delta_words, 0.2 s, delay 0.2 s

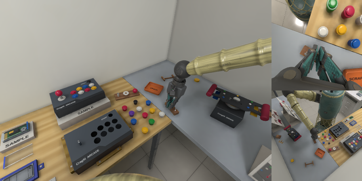R 206 527 485, -9 99 -8, -63 0 77, 7. Base. Camera 575, 0 65 76, 100 0 0

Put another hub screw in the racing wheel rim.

R right 2 up 33 near 1 ccw 1 close 7
